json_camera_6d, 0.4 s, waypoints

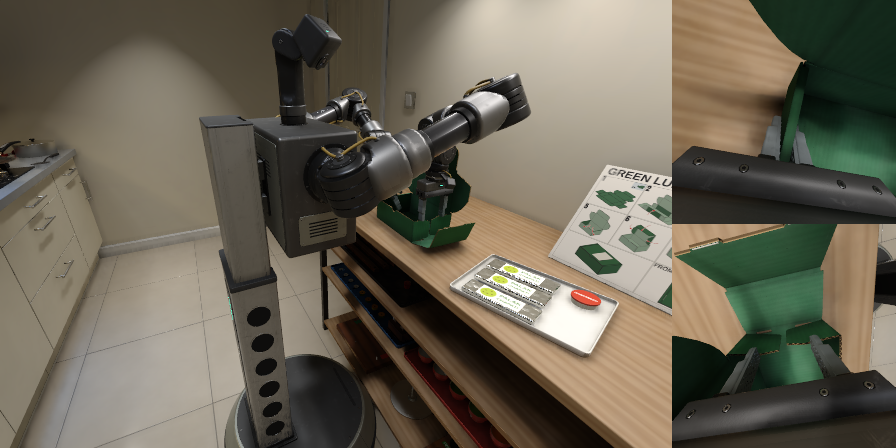R 313 -30 1040, 2 90 43, -91 19 -36, 70. L 241 -70 1256, 47 70 54, 41 37 -84, 10. Base. Camera 499, -1 -91 -42
{"right": {"position": [0.313, -0.030, 1.040], "rotation": [0.409, 0.382, -0.829, -0.912, 0.191, -0.362], "gripper": 0.070}, "left": {"position": [0.241, -0.070, 1.256], "rotation": [0.786, -0.608, 0.113, 0.405, 0.369, -0.836], "gripper": 0.010}, "base": [0.000, 0.000, 0.000]}

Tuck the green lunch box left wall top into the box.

{"right": {"position": [0.315, -0.046, 1.032], "rotation": [0.410, 0.376, -0.831, -0.912, 0.187, -0.365], "gripper": 0.104}, "left": {"position": [0.243, -0.070, 1.259], "rotation": [0.767, -0.635, 0.087, 0.406, 0.376, -0.833], "gripper": 0.009}, "base": [0.000, 0.000, 0.000]}
